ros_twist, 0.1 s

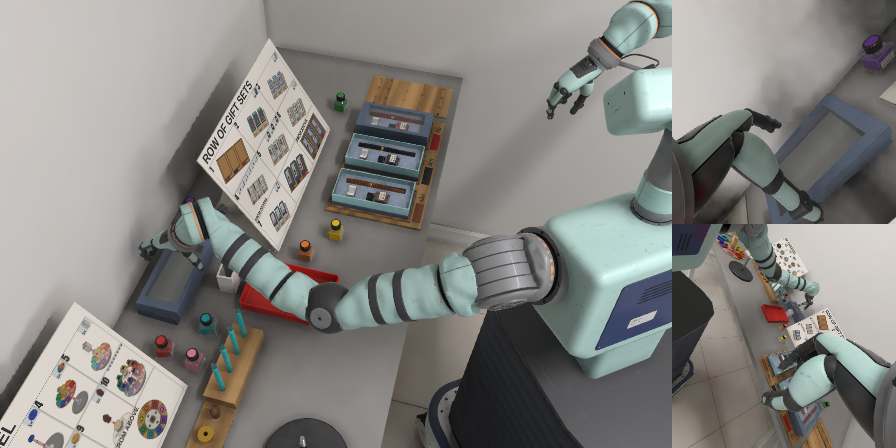R 359 -77 328, 0 0 -100, 9 100 0, 23, tips 12 15 105, 13 64 106, 5 36 62. L 456 728 85, -5 3 -100, -60 -80 0, 81, tips 13 20 98, 18 -96 101, 3 -99 99. Base. Camera -332 653 1142, 57 -21 -79, -35 -94 0

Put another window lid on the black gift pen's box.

right_twist: {linear: {x: 0.000, y: 0.000, z: 0.000}, angular: {x: 0.00, y: 0.00, z: 0.00}}
right_gripper: {position: 0.023}
right_thumb: {thumb_x: 0.000, thumb_y: 0.000, thumb_z: 0.000}
right_index: {index_x: 0.000, index_y: 0.000, index_z: 0.000}
right_middle: {middle_x: 0.000, middle_y: 0.000, middle_z: 0.000}
left_twist: {linear: {x: 0.007, y: 0.015, z: -0.026}, angular: {x: -0.13, y: -0.13, z: 0.11}}
left_gripper: {position: 0.081}
left_thumb: {thumb_x: 0.000, thumb_y: 0.000, thumb_z: 0.000}
left_index: {index_x: 0.000, index_y: 0.000, index_z: 0.000}
left_middle: {middle_x: 0.000, middle_y: 0.000, middle_z: 0.000}
cmd_vel: {linear: {x: 0.000, y: 0.000}, angular: {z: 0.00}}
